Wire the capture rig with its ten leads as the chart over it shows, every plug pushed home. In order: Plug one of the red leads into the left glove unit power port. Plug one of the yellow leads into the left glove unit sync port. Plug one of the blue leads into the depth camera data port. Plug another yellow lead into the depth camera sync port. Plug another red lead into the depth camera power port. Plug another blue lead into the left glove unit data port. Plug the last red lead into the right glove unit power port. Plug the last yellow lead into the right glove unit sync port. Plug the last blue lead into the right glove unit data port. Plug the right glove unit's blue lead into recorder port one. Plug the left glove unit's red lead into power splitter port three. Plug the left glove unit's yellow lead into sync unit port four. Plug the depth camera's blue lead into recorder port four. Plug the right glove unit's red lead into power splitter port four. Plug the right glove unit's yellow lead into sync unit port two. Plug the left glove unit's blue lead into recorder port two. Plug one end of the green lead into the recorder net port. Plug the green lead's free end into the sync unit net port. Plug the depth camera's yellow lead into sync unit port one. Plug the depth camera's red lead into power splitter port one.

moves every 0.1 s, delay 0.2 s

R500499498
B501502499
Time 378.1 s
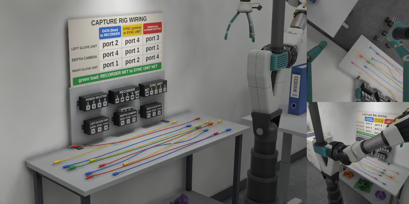C516 R627593911500600500441500419175t500404700i583548700m417548700e698542860

B505509498
B509518496
B514528494
B518536492
B522543490
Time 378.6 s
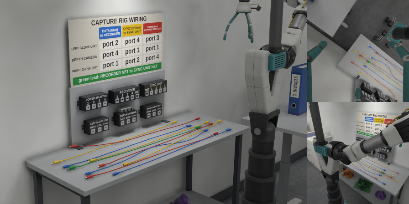C516 R623594909500600499440499420175t500404700i583548700m417548700e692541856

B526548489
B528552488
B530556487
B531558487
B532559487
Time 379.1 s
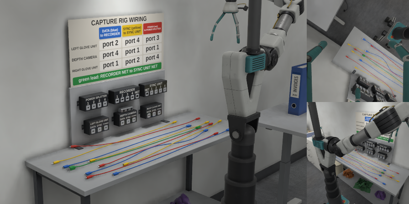C516 R601593894500600500437500422175t500404700i583548700m417548700e669541840

B531559487
B530557487
B529553488
B526549489
B523543490
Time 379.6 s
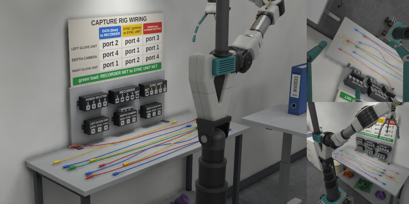C516 R576593880500600500433500426175t500404700i583548700m417548700e641542823

B519536492
B515528494
B510520495
B506511497
hold
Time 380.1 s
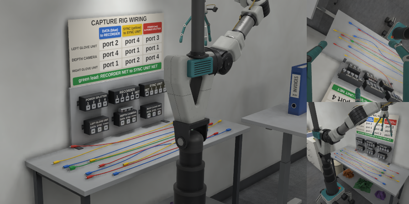C516 R561593873500600500431500427175t500404700i583548700m417548700e627543815

hold
hold
R499498497
hold
hold
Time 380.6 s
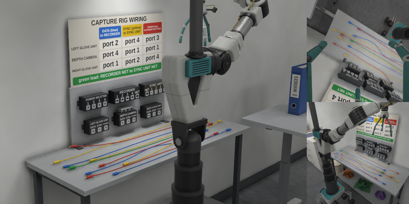C516 R562593874500600499431499428175t500404700i583548700m417548700e624543813

hold
hold
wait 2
R500497498
R500492498e500490497
R500483497e498477494
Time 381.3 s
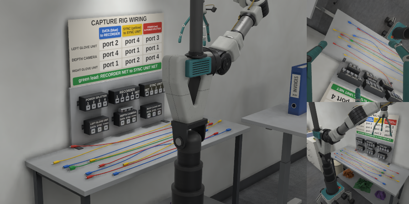C516 R561593873500600500431500428175t500404700i583548700m417548700e624542813

R500474497e497467492
R500468497e496464492
R500468498e496465494
R500471499e497468496
R500472499e498470497
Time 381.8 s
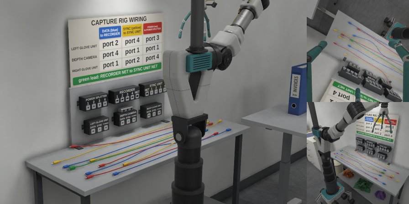C516 R561584872500600500431500428175t500404700i583548700m417548700e622528809

R500474498e499471498
R500473498e498471498
R499474498e498471498
R499475498e498471498
R500479498e500472499
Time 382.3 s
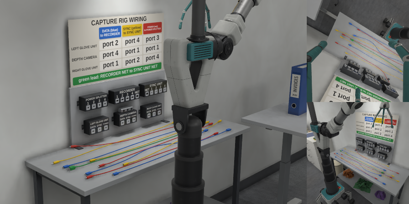C516 R561572873500600500431500428175t500404700i583548700m417548700e620514807

R500486498e500479499
Re500490499
hold
hold
hold
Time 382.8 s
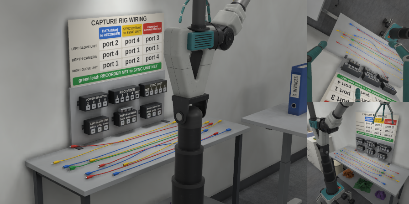C516 R561566873500600500431500428175t500404700i583548700m417548700e620505806

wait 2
R500500498500500501500
R501504499500499502500
R501510500499497505500e510510503
R502517502499495507500e514513504
R501523502499494510500e518518504
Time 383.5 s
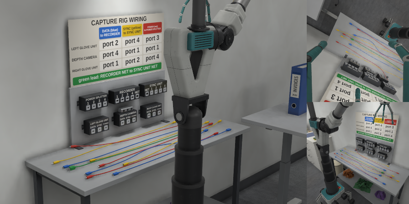C516 R561567873499600500431499428175t500404700i583548700m417548700e620506806

R499530502499493513500e522524505
R496536502498492516500e525529506
R492541501498490518500e527534507
R486546500499489521500e528540508
R479550498500488523500e528546509
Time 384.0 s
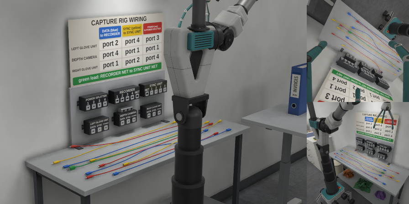C516 R560578874484599496439487422175t500404700i583548700m417548700e628513807

R471553495501488525500e527551511
R461554491501488527500e523555513
R451554487502488528500e519559515
R440552482503488529500e514562517
R431548476504489530500e507565520
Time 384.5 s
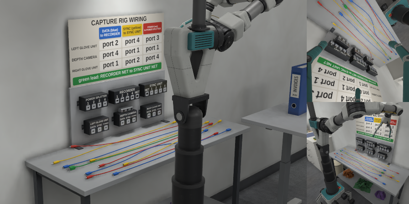C516 R546602873449585488465467412175t500404700i583548700m417548700e641536812

R423544470504489529500e499565523
R416539463505490528500e492562524
R411534456506491526500e484559527
R409529448506492524500e475555527
R409523441506492521500e470551529
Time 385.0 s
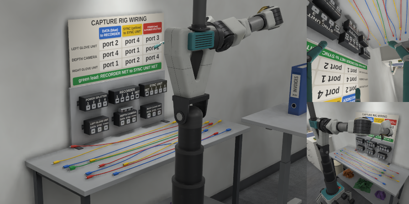C516 R512620860421557480496463407175t500404700i583548700m417548700e640564822

R413521433507492517500e462543530
R418518427508492514500e456536529
R425517421509491510500e452526529
R435519417510490506500e448519528
R446520416512490502500e446512526
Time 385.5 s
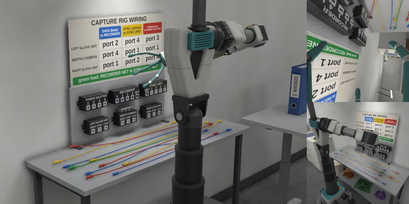C516 R477628836411537474516472405175t500404700i583548700m417548700e626580832

R459523417514489499500
R472526420516488496500
R484528425518487494500e449494517
R494530433519487493500e451487515
R504532440520487491500e454484512
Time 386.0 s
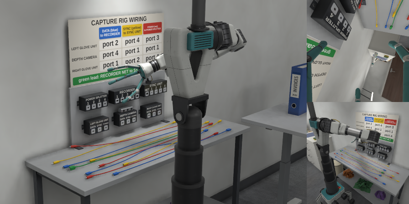C516 R455640797415540465535492406175t500404700i583548700m417548700e597586845

R512532450520487490500e457479510
R518531460520487490500
R522530469519487490500
R523527477518488491500
R523523484516490491500e474477502
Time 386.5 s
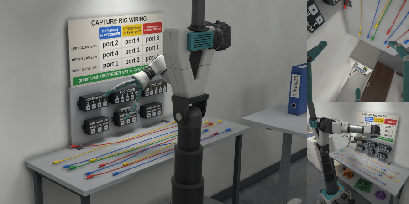C516 R458653776427558464551511415175t500404700i583548700m417548700e581581849

R521519489514491492500e481482501
R518515493512493493500e483484501
R514512495509495495500
R509507497506497497500
R505503498503498498500
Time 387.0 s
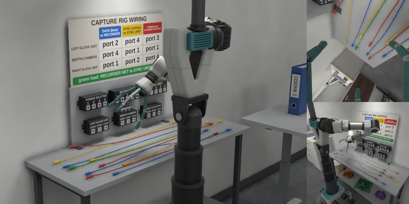C516 R469665769440574470565524428175t500404700i583548700m417548700e568572849

hold
hold
hold
hold
R500499498
